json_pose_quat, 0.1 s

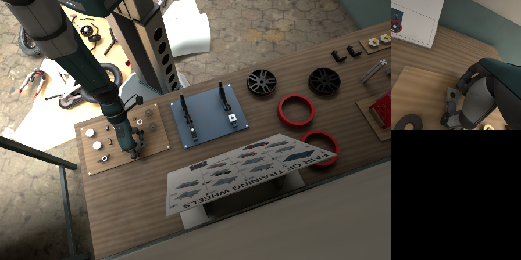R 357 403 6, -14 25 -96, 87 49 0, 19, tips 17 23 106, 17 71 107, 6 43 74. Base. Camera 417 752 825, -25 -25 -94, -55 83 -7
{"arm": {"position": [0.357, 0.403, 0.006], "rotation": [0.125, -0.498, -0.855, -0.072], "gripper": 0.019, "thumb": [0.017, 0.023, 0.106], "index": [0.017, 0.071, 0.107], "middle": [0.006, 0.043, 0.074]}, "base": [0.000, 0.000, 0.000]}

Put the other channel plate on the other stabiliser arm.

{"arm": {"position": [0.357, 0.403, 0.007], "rotation": [0.124, -0.499, -0.855, -0.073], "gripper": 0.014, "thumb": [0.017, 0.027, 0.106], "index": [0.017, 0.066, 0.107], "middle": [0.006, 0.044, 0.073]}}
